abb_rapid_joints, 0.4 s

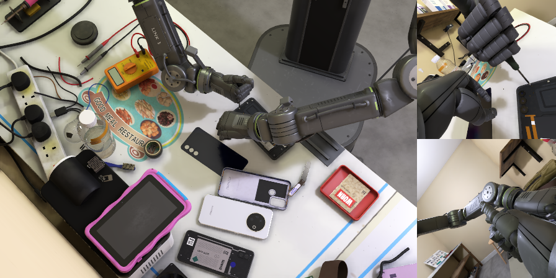R joints 47 51 -91 87 6 62 129, 374 -88 135, -64 76 8, 76 62 16, 0, tips 59 78 67, 19 36 49, 5 34 43, -10 33 39, -23 30 41. L joints 59 11 -84 69 98 -40 -50, 488 -124 38, 0 -21 -98, 0 98 -21, 6, tips 13 -26 104, 13 -53 105, 6 -37 63, -8 -34 55, -18 -33 50. Torso joints 718. Base. Camera 1045 67 1380, -36 -16 -92, -34 94 -3
T_ROB_R: MoveAbsJ [47.1,50.6,-90.8,87.0,5.6,62.1,129.0], vmax, fine, tool0;
T_ROB_R: g_MoveTo 0.0;
T_ROB_R: Set_thumb [58.6,77.7,67.2];
T_ROB_R: Set_index [19.2,35.6,49.3];
T_ROB_R: Set_middle [4.9,34.4,43.5];
T_ROB_R: Set_ring [-9.9,33.3,39.2];
T_ROB_R: Set_little [-23.4,29.9,41.0];
T_ROB_L: MoveAbsJ [58.8,11.0,-84.4,69.5,97.6,-39.8,-50.4], vmax, fine, tool0;
T_ROB_L: g_MoveTo 6.1;
T_ROB_L: Set_thumb [12.5,-26.4,104.1];
T_ROB_L: Set_index [12.8,-53.5,105.4];
T_ROB_L: Set_middle [5.5,-36.7,62.6];
T_ROB_L: Set_ring [-8.3,-33.7,55.3];
T_ROB_L: Set_little [-17.6,-33.2,49.8];
Set_torso [717.9];
Set_base [0.0,0.0,0.0];

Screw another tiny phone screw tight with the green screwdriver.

T_ROB_R: MoveAbsJ [47.0,50.4,-90.8,86.6,5.6,62.3,128.9], vmax, fine, tool0;
T_ROB_R: Set_thumb [54.1,80.6,67.1];
T_ROB_R: Set_index [18.7,37.0,47.0];
T_ROB_R: Set_middle [4.7,36.8,44.1];
T_ROB_R: Set_ring [-10.1,34.9,39.0];
T_ROB_R: Set_little [-23.6,30.9,39.9];
T_ROB_L: g_MoveTo 5.8;
T_ROB_L: Set_thumb [12.5,-26.3,104.1];
T_ROB_L: Set_index [12.6,-52.7,104.7];
T_ROB_L: Set_ring [-8.3,-33.6,55.3];
T_ROB_L: Set_little [-17.3,-33.1,49.7];
Set_base [0.0,-0.2,0.0];
